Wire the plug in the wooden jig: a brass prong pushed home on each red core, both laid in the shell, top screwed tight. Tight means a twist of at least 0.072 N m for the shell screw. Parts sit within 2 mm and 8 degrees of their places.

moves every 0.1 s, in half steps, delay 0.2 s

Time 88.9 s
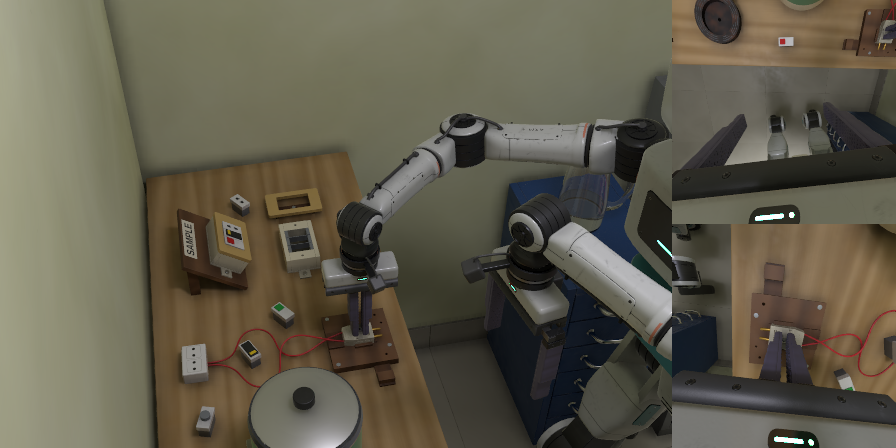C541 R501804524500600500401500514008e551736580 L557747459500600500465500594128e609692406

R500502500500608500500
R500502500500608500500
R500502500500610500500
R502502501500610500500e500500500
R503502499500608500500
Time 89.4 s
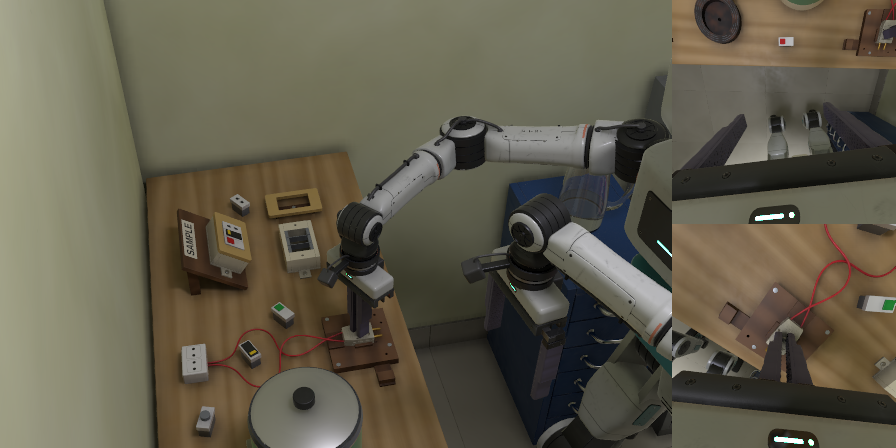C541 R501804524500600500462499593008e551737580 L557747459500600500465500594128e609692406

R501502498498608499500
R500502500498608499500
R500502500500608500500e500500500
R500502500500610500500
R501502498500610500500
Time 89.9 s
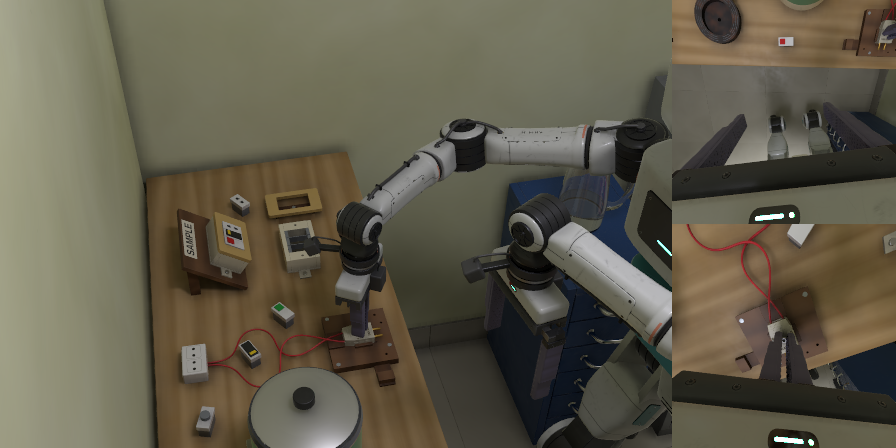C541 R501804524500600500560500580008e551738580 L557747459500600500465500594128e609692406

R501502498500608500500
R501502498500608500500
R500502500498608499500e500504500
R500502500498602499510
R500502500500564500507
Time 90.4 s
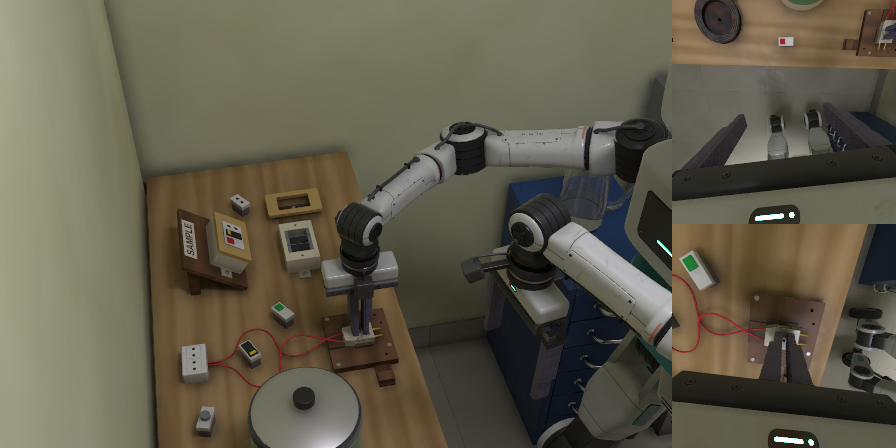C541 R501804524500600500599500488008e551740579 L557747459500600500465500594128e609692406

hold
R500502500500502500500
hold
hold
R500502500500492500500
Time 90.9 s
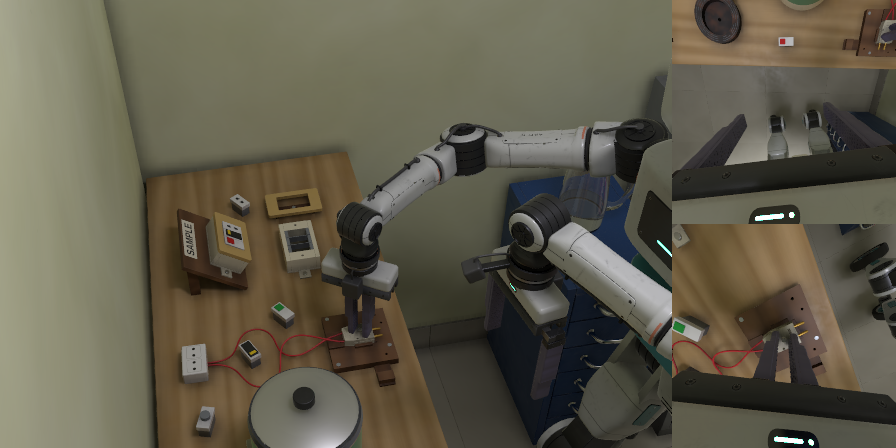C541 R501804524500600500592500460015e551740579 L557747459500600500465500594128e609692406

R500502500500454500500
R500502500500412500500
R499502502500392500500e497490501
R499502502500390500500
R499502502500390500500
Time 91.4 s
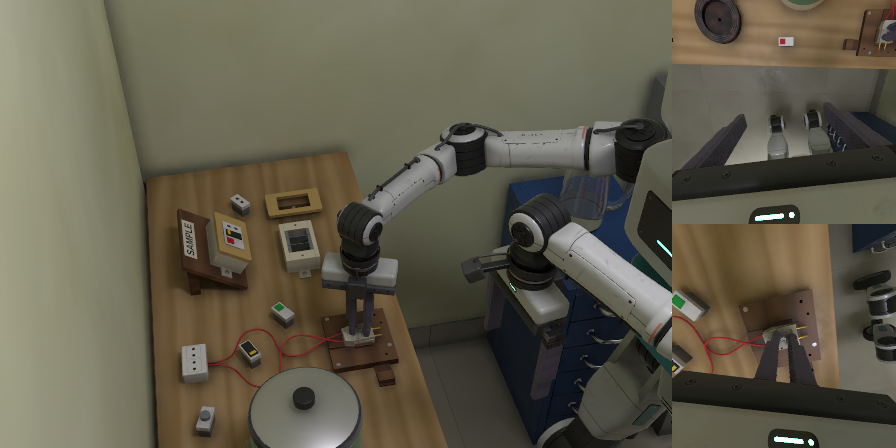C541 R501804523500600500599500515015e551739580 L557747459500600500465500594128e609692406

R498502499502390501500
R498502499502392501500
R500502500500392500500e500490504
R501502503500390500500
R501502503500390500500
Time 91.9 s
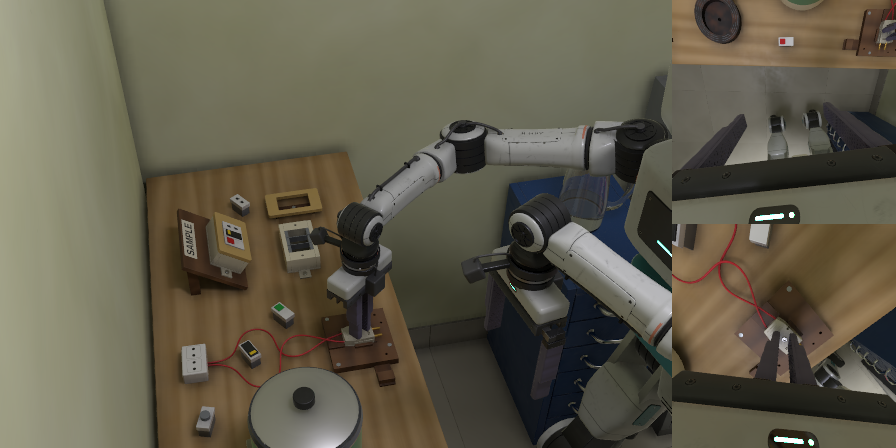C541 R501804523500600500537500593015e551738580 L557747459500600500465500594128e609692406

R500502500501392498500
R498502499502392501500
R498502499502390501500e497490497
R500500500500390500500
R502500501500392500500
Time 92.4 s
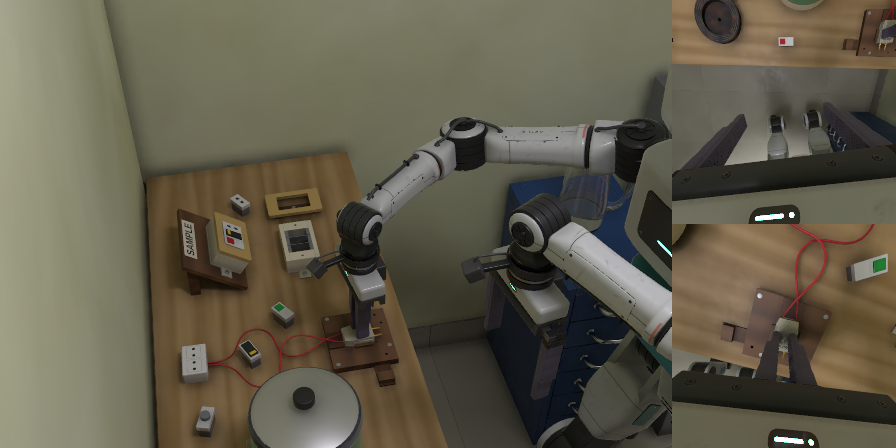C541 R501804523500600500447500585015e551736580 L557747459500600500465500594128e609692406

R500500500500392500500
R500500500500390500500
R501500498500390500500e498492499
R500500500500392500500
R498500499500392500500
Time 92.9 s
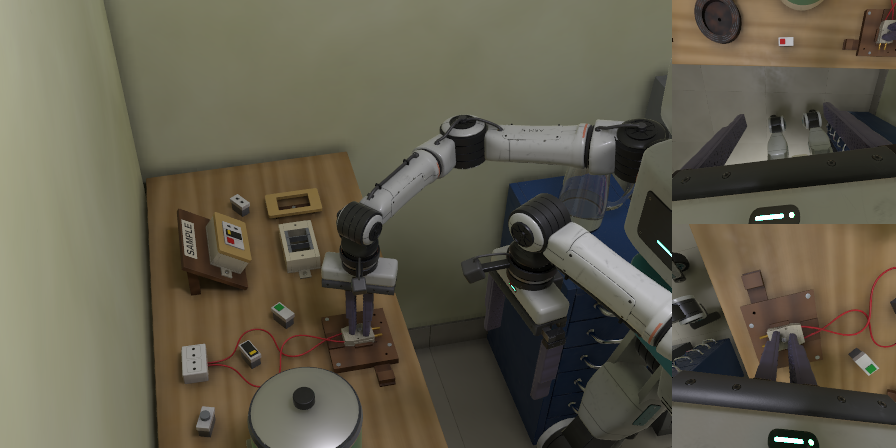C541 R501804524500600500400500496015e551735580 L557747459500600500465500594128e609692406

R500500500500392500500
R500500500500392500500e501494503
R500500500500390500500
R500500500500390500500
R500502500500392500500
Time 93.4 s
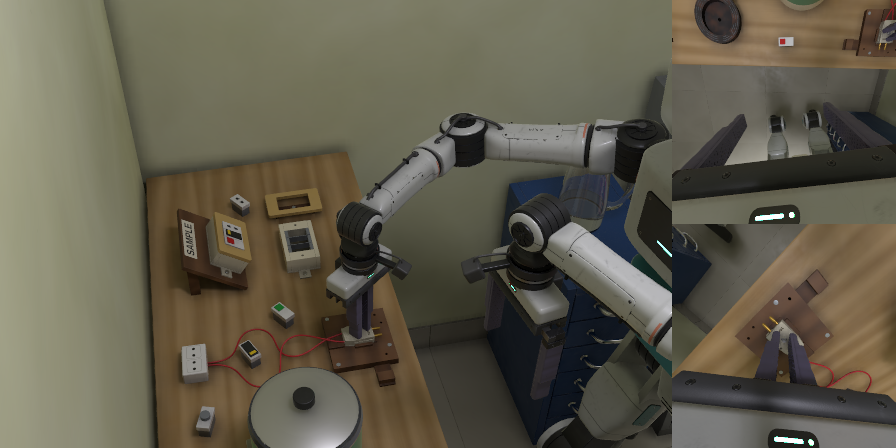C541 R501804524500600500462500408015e551734580 L557747459500600500465500594128e609692406

R500500500500392500500e501496503
R500500500500392500500
R500502500500398500500
R500502500500436500500
hold
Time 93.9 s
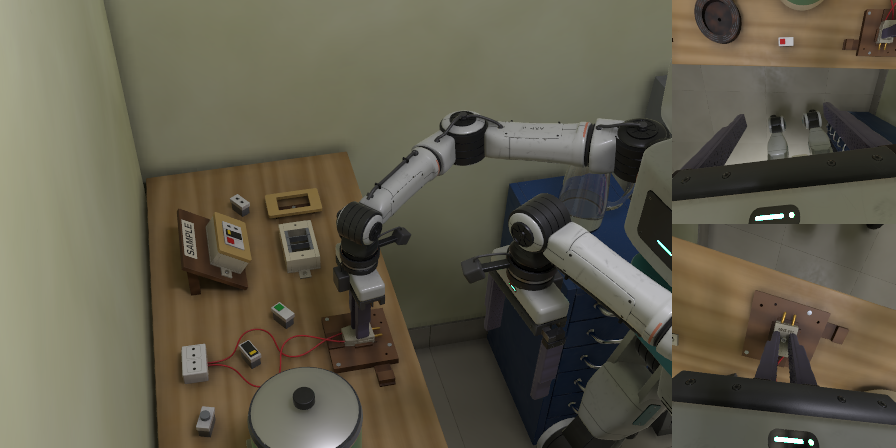C541 R501804524500600500551500414015e551734580 L557747459500600500465500594128e609692406

hold
R500500500500500500485
hold
hold
hold
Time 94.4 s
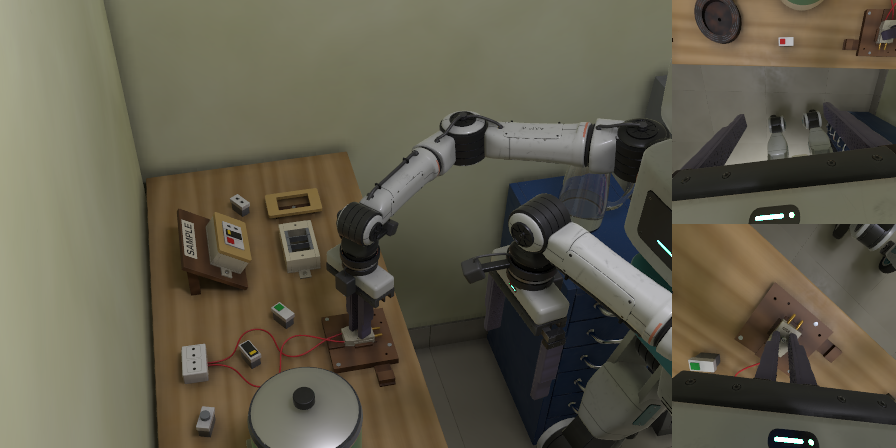C541 R501804524500600500566500425011e551734580 L557747459500600500465500594128e609692406

hold
hold
hold
R500500500500546500500e501494503
R500500500500594500500
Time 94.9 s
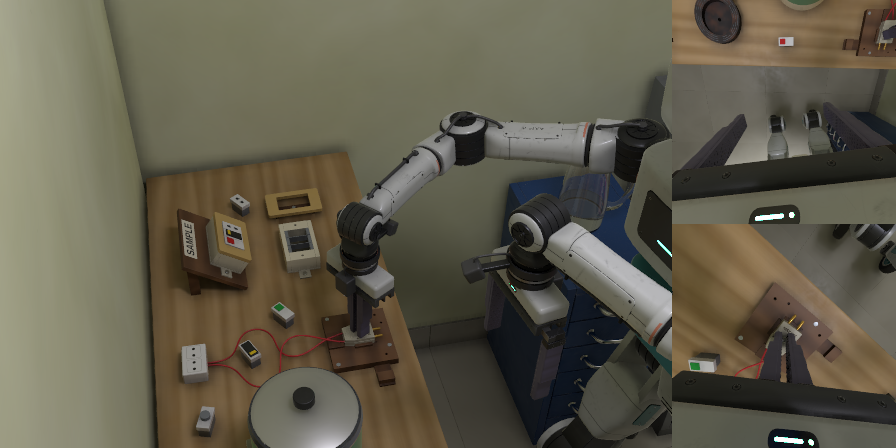C541 R501804524500600500566500425008e551734580 L557747459500600500465500594128e609692406

R500500500500608500500
R500500500500608500500
R500500500500608500500e500500500
R501500498500608500500
R501500498500610500500
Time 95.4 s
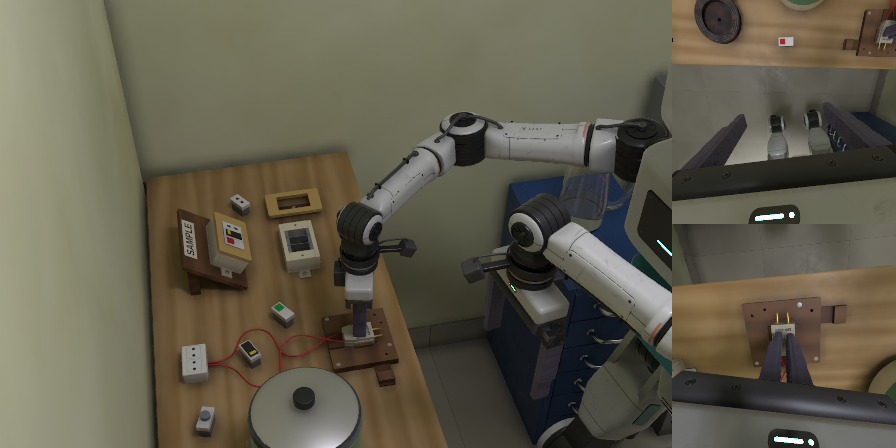C541 R501804524500600500466500406008e551734580 L557747459500600500465500594128e609692406

R500500500498610499500
R500500500498608499500e501502503
R500500500500608500500
R500502500500608500500
R501502498500608500500e499500497
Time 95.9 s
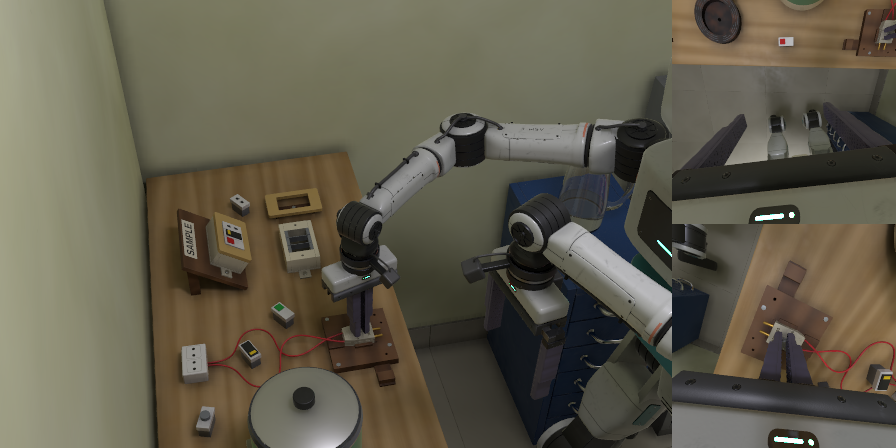C541 R501804524500600500402500483008e551735580 L557747459500600500465500594128e609692406

R501500498500610500500
R500500500500610500500
R500502500498608499500
R500502500498608499500e500502500
R500502500500608500500
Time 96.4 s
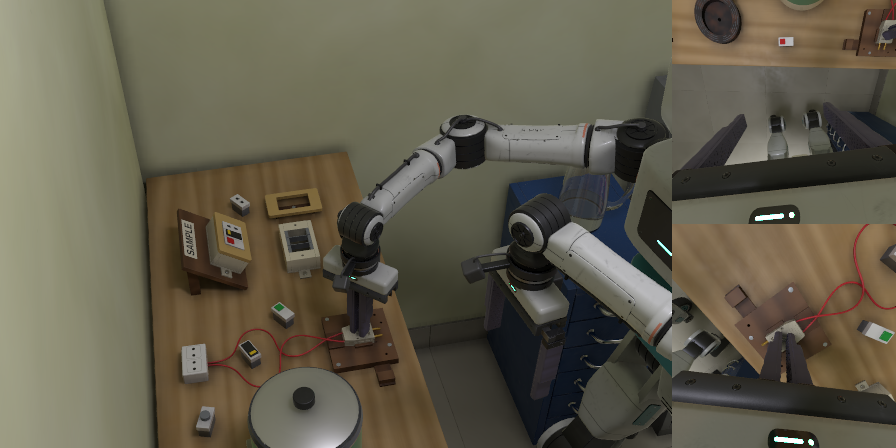C541 R501804524500600500428500569008e551737580 L557747459500600500465500594128e609692406

R500502500500608500500
R500502500500610500500
R500502500500610500500e500500500
R500502500500608500500
R500502500500608500500
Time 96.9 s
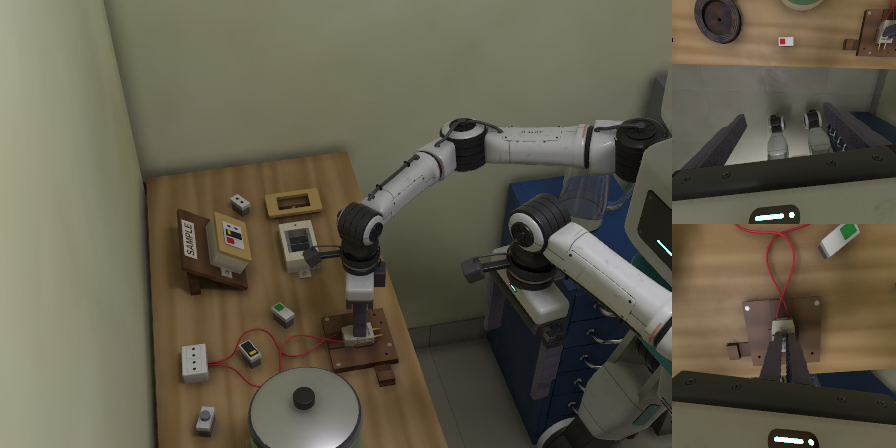C541 R501804524500600500523500597008e551737580 L557747459500600500465500594128e609692406

R500502500500610500500
R500502500498610499500
R500502500498608499500e501502503
R500502500500608500500
R500502500500608500500
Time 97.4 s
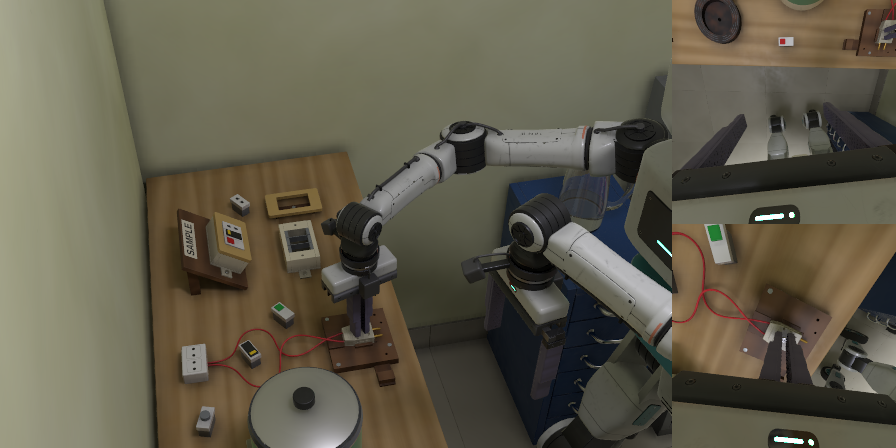C541 R501804524500600500598500519008e551739580 L557747459500600500465500594128e609692406

R500502500500602500510
R500502500500564500507
hold
hold
R500502500500492500500
